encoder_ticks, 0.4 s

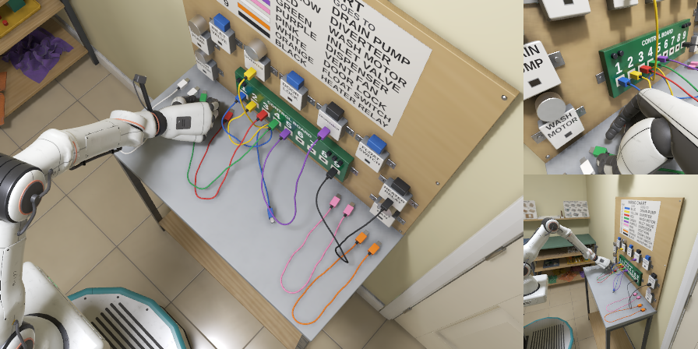R joints -22 39 103 76 -32 23, 793 212 40, 55 43 -71, 59 -81 -4, 14, tips 21 41 176, 23 92 178, 8 62 106, -14 57 94, -30 56 85. Torso joints 493. Base. Camera 362 -459 1368, 27 27 -92, 69 -72 -1
1800,2488,3217,2916,1688,2307,14,21,41,176,23,92,178,8,62,106,-14,57,94,-30,56,85,493,0,0,2048

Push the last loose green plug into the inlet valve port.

1795,2523,3193,2903,1673,2338,14,21,41,176,25,92,178,5,62,106,-14,57,93,-30,56,84,493,0,0,2048
